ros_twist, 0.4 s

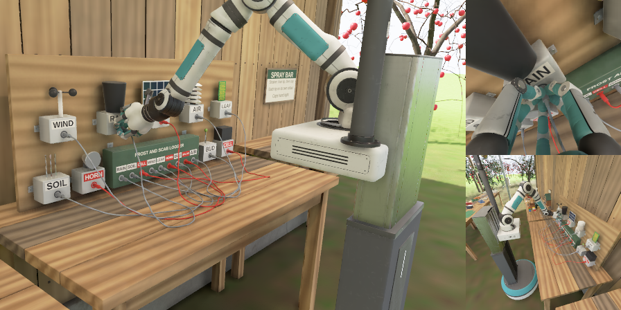R 739 241 242, 90 1 -43, -43 -1 -90, 7, tips 0 -8 139, 12 -1 145, 9 11 143, -8 10 142, -9 -1 145. Base. Camera -371 1099 514, 58 -78 -25, -79 -61 6

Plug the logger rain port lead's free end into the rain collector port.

twist: {linear: {x: -0.008, y: 0.002, z: 0.000}, angular: {x: 0.00, y: 0.00, z: 0.00}}
gripper: {position: 0.000}
thumb: {thumb_x: 0.000, thumb_y: -0.017, thumb_z: 0.012}
index: {index_x: 0.047, index_y: -0.011, index_z: 0.052}
middle: {middle_x: 0.022, middle_y: 0.031, middle_z: 0.040}
ring: {ring_x: -0.020, ring_y: 0.030, ring_z: 0.040}
little: {little_x: -0.048, little_y: -0.012, little_z: 0.053}
cmd_vel: {linear: {x: 0.000, y: 0.000}, angular: {z: 0.000}}
